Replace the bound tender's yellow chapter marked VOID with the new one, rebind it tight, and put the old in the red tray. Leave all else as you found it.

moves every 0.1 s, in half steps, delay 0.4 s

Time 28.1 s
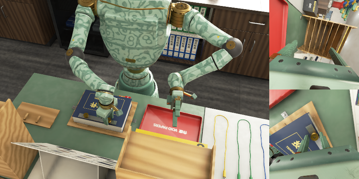C549 R471769434501600501444502417036e428715493 L548744414488521403495402480110e613691479

R500498500499618502500e496486495
R499498502501616503500
R500498500500616500500
R500500500500616500500
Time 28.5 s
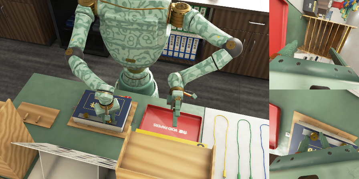C549 R471769434501600501401502488036e428714493 L548744414488521403495402480110e613691479

R499498502500616500500
R499498502499616502500
R500498500501618503500
R502500501502618501500
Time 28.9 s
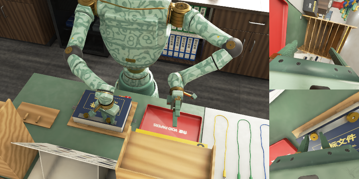C549 R471769434501600501428501570036e427711492 L548744414488521403495402480110e612691479

R500500500500616500500e496484495
R497498501500616500500
R499498502500616500500
R502498501500616500500
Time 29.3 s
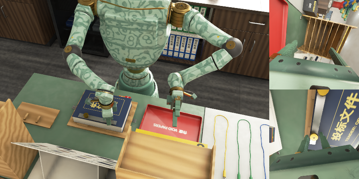C549 R471769434500600501510499599036e427709491 L548744414488521403495402480110e612691479

R502498501500616500500
R499498502500616500500
R499498502500616500500
R499500502500616500500
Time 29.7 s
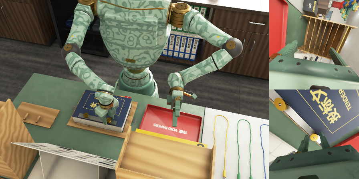C549 R470769434501600501584499555036e426706490 L548744414488521403495402480110e613691479

R500500500500616500500
R500498500500618500500
R502498501500616500500e503478495
R500498500500616500500
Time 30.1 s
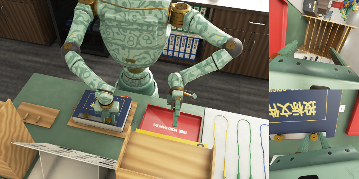C549 R470769434501600501595500469036e425704490 L548744414488521403495402480110e613691479

R500498500500608500464
R499500502500566500500
R500498500500522500500
hold
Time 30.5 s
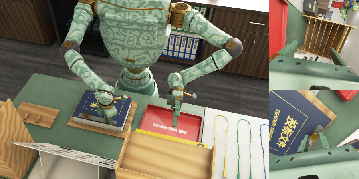C549 R471769434501600501535501406036e426700489 L548744414488521403495402480110e612691479

R500498500500492500500
R500498500500450500500
R500498500500406500500
R499498502500388500500
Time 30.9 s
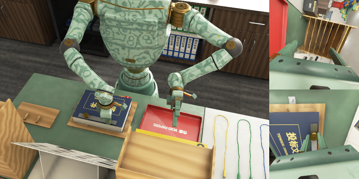C549 R470769434501600501495501400024e426699489 L548744414488521403495402480110e612691479

R499498502500384500500
R499498502500382500500
R500498500500384500500
R502498501501384498500
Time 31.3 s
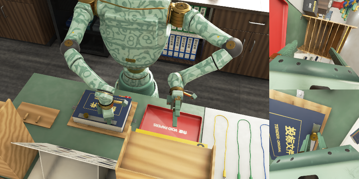C549 R470769434501600501542501409024e426702489 L548744414488521403495402480110e612691479

R502498501501384498500
R501498503500384500500
R501498503501382498500
R501498503501384498500
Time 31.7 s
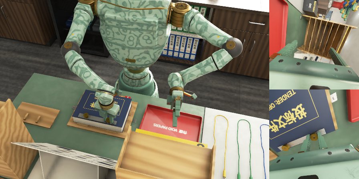C549 R470769434500600501597500476024e426705490 L548744414488521403495402480110e612691479

R501498503501384498500e499506502
R501498503501382498500
R501498503500384500500
R501498503500384500500
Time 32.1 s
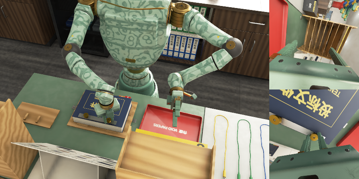C549 R470769434500600501580499561024e426708491 L548744414488521403495402480110e612691479

R501498503501382498500
R501498503501382498500
R501498503500384500500
R501498503500384500500
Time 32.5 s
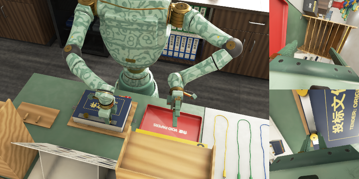C549 R470769434500600500503500600024e426710492 L548744414488521403495402480110e613691479

R501498503501384498500
R501498503501384498500
R501498503501384498500
R501498503501382498500
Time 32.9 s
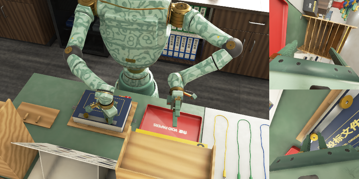C549 R470769434501600501424500565024e427712492 L548744414488521403495402480110e613691479

R501498503501382498500
R501498503501384498500e502502501
R501498503501392498500
R501498503501434498500
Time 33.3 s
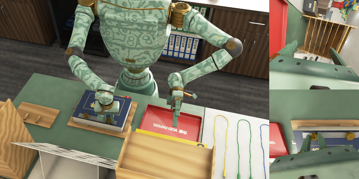C549 R470769434501600501402501481024e428714493 L548744414488521403495402480110e613691479

R501500503501476498500
hold
hold
R501500503501502498512
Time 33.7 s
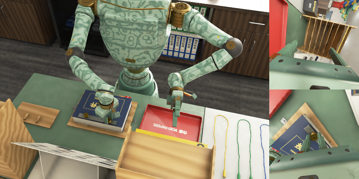C549 R470769434500600501446501416024e429715493 L548744414488521403495402480110e612691479

hold
hold
hold
R500498500502508501500
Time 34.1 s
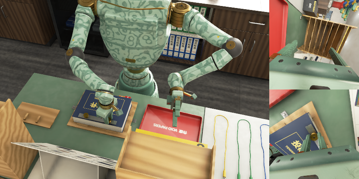C549 R470769434501600501451501413027e428715493 L548744414488521403495402480110e612691479

R502498501501550503500
R502498501499594502500
R499498502500612500500
R497500501500616500500
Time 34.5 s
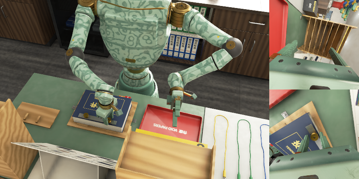C549 R471769434501600501448502415036e429715493 L548744414488521403495402480110e612691479

R500500500499618502500
R500498500499616502500
R499498502500616500500e493486496
R499498502500616500500
